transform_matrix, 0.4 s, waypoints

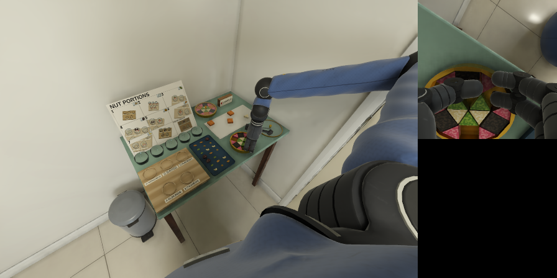R 533 -530 826, -1 -1 -100, -59 80 -1, 10, tips 0 -18 159, 15 15 160, -15 15 160. Base. Camera 124 -47 1539, 59 -32 -74, -47 -88 0
matrix: -0.805 -0.594 -0.006 0.533 -0.594 0.805 -0.012 -0.530 0.012 -0.007 -1.000 0.826; gripper: 0.010; thumb: 0.000 -0.018 0.159; index: 0.015 0.015 0.160; middle: -0.015 0.015 0.160
base: 0.000 0.000 0.000

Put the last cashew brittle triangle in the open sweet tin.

matrix: -0.805 -0.594 -0.006 0.534 -0.594 0.805 -0.012 -0.530 0.012 -0.007 -1.000 0.833; gripper: 0.025; thumb: 0.000 -0.025 0.159; index: 0.015 0.023 0.160; middle: -0.015 0.023 0.160
